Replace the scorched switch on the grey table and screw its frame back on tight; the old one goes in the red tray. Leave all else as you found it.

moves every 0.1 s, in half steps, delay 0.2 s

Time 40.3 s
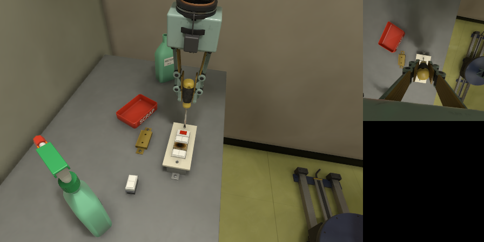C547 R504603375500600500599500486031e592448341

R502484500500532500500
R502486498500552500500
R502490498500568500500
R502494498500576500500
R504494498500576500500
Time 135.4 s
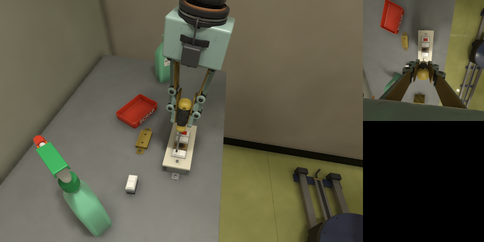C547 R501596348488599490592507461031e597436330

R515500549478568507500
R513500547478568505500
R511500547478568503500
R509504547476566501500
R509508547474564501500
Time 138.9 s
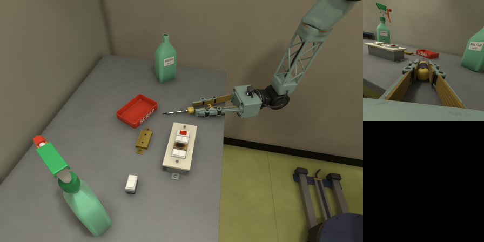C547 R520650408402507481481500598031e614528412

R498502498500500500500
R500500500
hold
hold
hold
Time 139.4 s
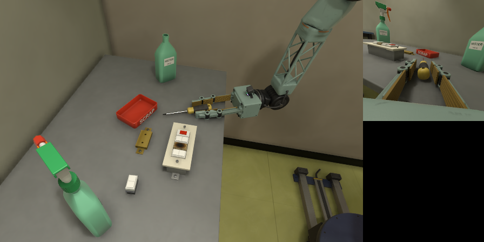C547 R520651408402507481481500598052e614528412

R500490500
R500478498
R498462498504498496500
R498450494508494492540
R495440488515484485540
R491440477523478475540
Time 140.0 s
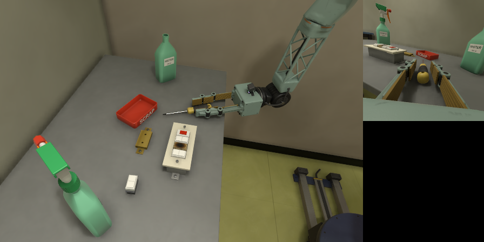C547 R520645408402509480480498598052e614518411

R486444467530472468540
R484450457534468464535
R481460449536466462500
R479466441538466458500
R477472437540466458500
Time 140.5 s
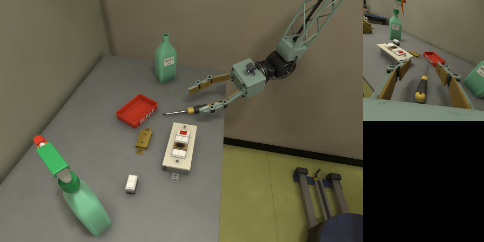C547 R517631400414538466458483589106e613483401

R477478439540466460500
R477486443536470464500
R479490447532474466500
R483494453528478471500
R484496459523482475500
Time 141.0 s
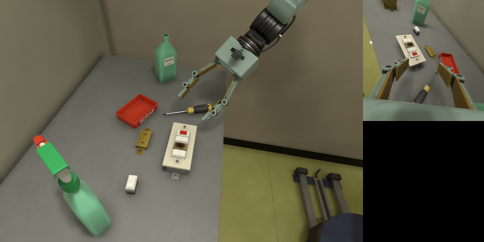C547 R511625383443574464428475564106e605459376

R484500463521484477500
R486500463521484479500
R486502465521484481500
R488502465519484481500
R488504465519486481500
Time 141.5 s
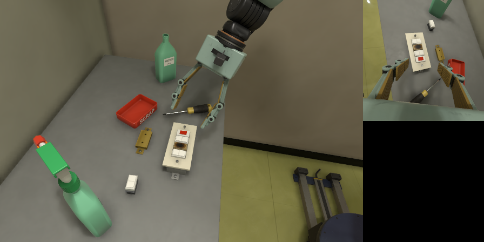C547 R507624373465590473414480546106e598454360

R490506465519486481500
R488506465519484481500
R486510463521484481500
R488512461521482479500
R488512459521482479500
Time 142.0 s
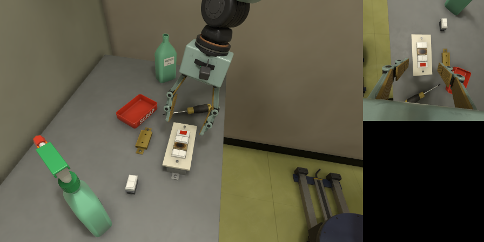C547 R504625364484598485405489530106e589455345

R490514469519486483500
R493510478515490489500
R497506490508494492500
hold
R500502498
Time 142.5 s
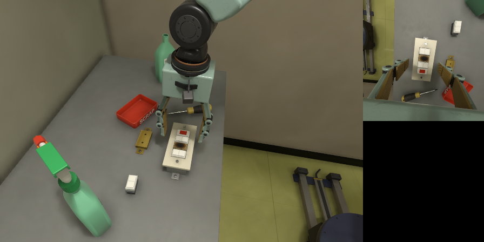C547 R501628356499600499401499517106e582461332

hold
hold
hold
hold
hold
hold
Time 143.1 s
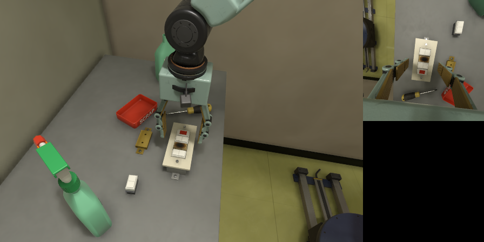C547 R501628356500600500401500516106e582461332

R500508500
R500518502
R500530502
R500536500
R500534500
R500528500
R500518500
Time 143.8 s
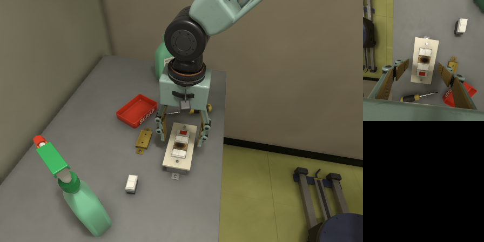C547 R501635356501600500401501516106e580466333

R500510500
hold
hold
hold
R500500500500500500475
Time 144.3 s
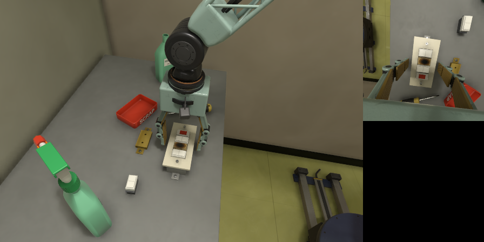C547 R501638356500600500401500516106e579468333

hold
hold
hold
hold
hold
hold
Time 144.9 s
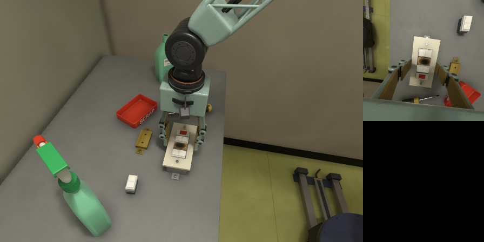C547 R501638356500600500401500516085e579468333

hold
R500496500
R500492500
R500486500
R500480500
R500470500
R500462500
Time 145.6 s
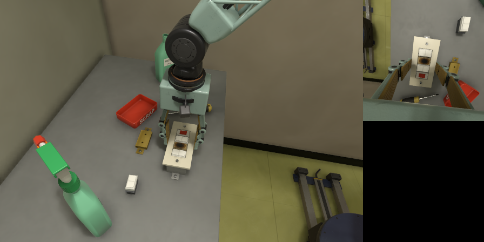C547 R501635356500600500401500516085e580466333

R500464500
R500474500
R500488500
hold
hold
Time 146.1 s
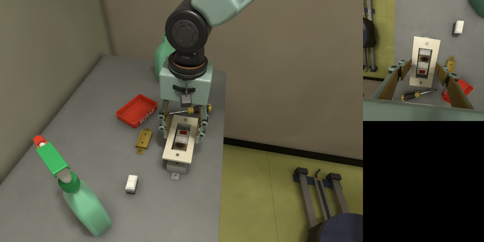C547 R501628356500600500401500516085e582461332

hold
R523494489
R549488477
R576482460
R593484443
R596492425
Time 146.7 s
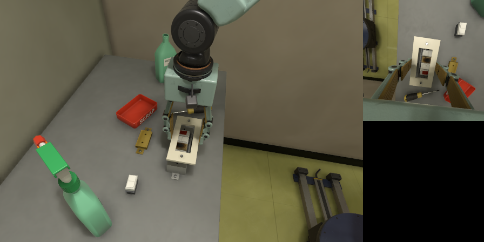C547 R508626353499600500401499516085e586452330

R587500413
R567514402
R550522393498500494500
R522532389
R494538392
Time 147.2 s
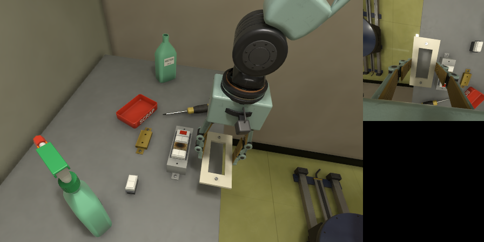C547 R530627331498600501401498517085e590440316

R457542406
R428540422
R415538449
R419538472
R447534489
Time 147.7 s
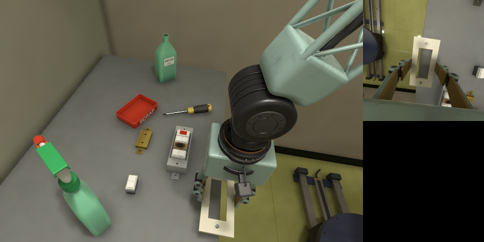C547 R522637306502600501401502517085e580453300

R476534499
R496528502
R500524502
R500522502
R500520502
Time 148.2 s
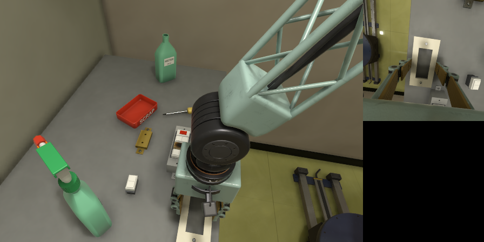C547 R512645303500600500401500516085e576462299

R500516502
R500510500
R500506500
hold
hold
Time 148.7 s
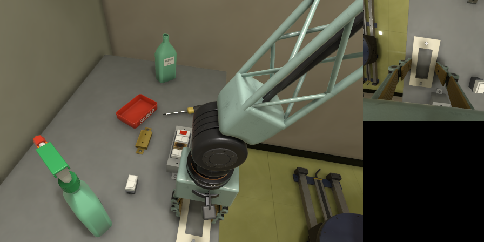C547 R512649303500600500401500516085e574465300

hold
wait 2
R498502500
R500500500500500500520
hold
hold
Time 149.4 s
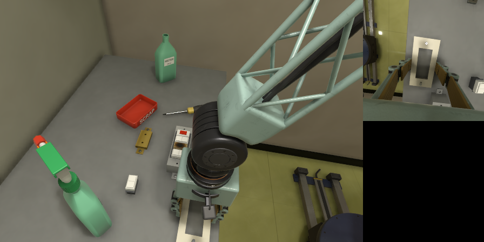C547 R512649303500600500401500516085e574465300

hold
hold
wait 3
R500492500
R500480502
R497460512496502500500
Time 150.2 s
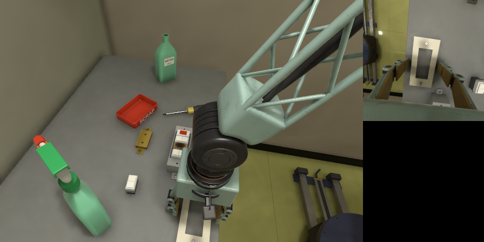C547 R512649303500600500401500516105e575464300

R493446526492502498460
R485438553482502497460
R480440577474504497460
R475448599464506496460
R474458605458504500472
